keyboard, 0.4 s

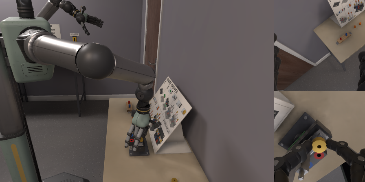R 37 550 683, -2 100 -2, -59 -3 -81, 19, tips 0 -19 145, 23 79 145, 0 17 146, -23 78 145. L -296 130 1352, 80 57 -20, -47 38 -80, 126, tips 0 76 145, 23 -74 147, 0 -74 147, -23 -74 147. Camera 657, 1 41 91, 100 -3 0

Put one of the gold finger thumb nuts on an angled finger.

R> e12 x15
